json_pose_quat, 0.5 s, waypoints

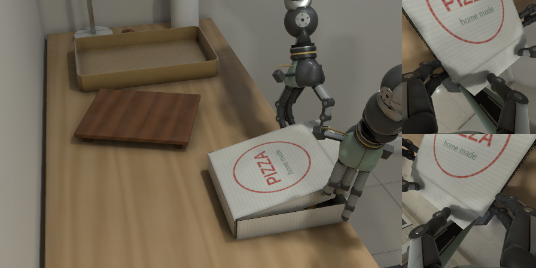R 370 -105 122, 2 46 -89, 49 -77 -40, 72, tips 0 -44 145, 23 57 145, 0 45 147, -23 103 129. L 371 75 120, 0 -48 -88, -50 -76 41, 72, tips 0 44 145, 23 -57 145, 0 -45 146, -23 -102 129. Base. Camera 840 849 791, -18 -81 -56, -97 22 -1
{"right": {"position": [0.370, -0.105, 0.122], "rotation": [0.229, -0.939, -0.246, -0.069], "gripper": 0.072, "thumb": [0.000, -0.044, 0.145], "index": [0.023, 0.057, 0.145], "middle": [0.000, 0.045, 0.147], "ring": [-0.023, 0.103, 0.129]}, "left": {"position": [0.371, 0.075, 0.120], "rotation": [0.238, 0.937, -0.249, 0.064], "gripper": 0.072, "thumb": [0.000, 0.044, 0.145], "index": [0.023, -0.057, 0.145], "middle": [0.000, -0.045, 0.146], "ring": [-0.023, -0.102, 0.129]}, "base": [0.000, 0.000, 0.000]}

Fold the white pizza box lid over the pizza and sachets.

{"right": {"position": [0.369, -0.096, 0.123], "rotation": [0.242, -0.932, -0.261, -0.069], "gripper": 0.054, "thumb": [0.000, -0.045, 0.145], "index": [0.023, 0.011, 0.141], "middle": [0.000, 0.036, 0.147]}, "left": {"position": [0.370, 0.066, 0.122], "rotation": [0.250, 0.929, -0.264, 0.064], "gripper": 0.053, "index": [0.023, -0.009, 0.140], "middle": [0.000, -0.037, 0.146]}}
